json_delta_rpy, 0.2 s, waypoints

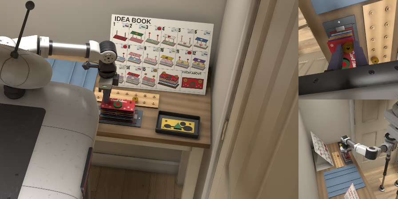R 659 -173 87, 0 0 -100, 100 -2 0, 24. Base. Camera -738 -356 1434, 72 1 -69, 8 -99 7

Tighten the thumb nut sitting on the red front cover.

{"arm": {"position": {"x": 0.1, "y": 0.0, "z": 0.0}, "rotation": {"roll": 0.0, "pitch": 0.0, "yaw": -11.0}, "grip": 0.07}, "base": {"forward": 0.0, "left": 0.1, "turn_left": 0.0}}
